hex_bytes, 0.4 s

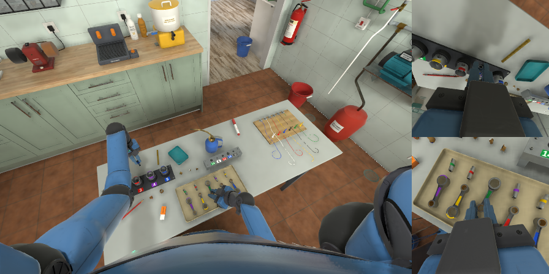R 34 880 252, -57 74 35, 52 0 85, 19. L -367 804 406, 11 98 -15, 79 0 61, 11. Base. Camera 1725, 0 82 57, 100 0 0

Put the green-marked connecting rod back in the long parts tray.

8058007F9800800800928800800800800800800FF4800800800
